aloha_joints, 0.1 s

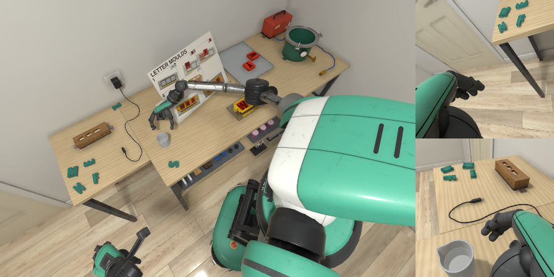R joints 60 40 -54 62 104 -55 -9, 615 -183 885, -22 56 -80, 93 35 -1, 72, tips 15 3 124, 23 91 125, 6 90 125, -10 40 66, -21 40 59. L joints 14 41 7 122 40 -91 16, 470 333 970, 0 0 -100, -100 0 0, 96, tips 15 12 123, 21 -106 124, 4 -106 125, -13 -107 122, -28 -104 102. Torso joints 275. Base. Camera 210 215 1713, 19 -44 -88, -93 -37 -1
[0.244, 0.724, 0.131, 2.136, 0.690, -1.591, 0.272, 1.00, 0.015, 0.012, 0.123, 0.021, -0.106, 0.124, 0.004, -0.106, 0.125, -0.013, -0.107, 0.122, -0.028, -0.104, 0.102, 1.039, 0.703, -0.945, 1.074, 1.810, -0.962, -0.161, 0.75, 0.015, 0.003, 0.124, 0.023, 0.091, 0.125, 0.006, 0.090, 0.125, -0.010, 0.040, 0.066, -0.021, 0.040, 0.059, 0.275, 0.000, 0.000, 0.000]

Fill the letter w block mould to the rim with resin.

[0.245, 0.723, 0.131, 2.135, 0.691, -1.591, 0.272, 1.00, 0.015, 0.012, 0.123, 0.021, -0.106, 0.124, 0.004, -0.106, 0.125, -0.013, -0.107, 0.122, -0.028, -0.104, 0.102, 1.030, 0.688, -0.941, 1.049, 1.813, -0.957, -0.185, 0.75, 0.015, 0.003, 0.124, 0.023, 0.091, 0.125, 0.006, 0.090, 0.125, -0.010, 0.040, 0.066, -0.021, 0.039, 0.059, 0.275, 0.000, 0.000, 0.000]
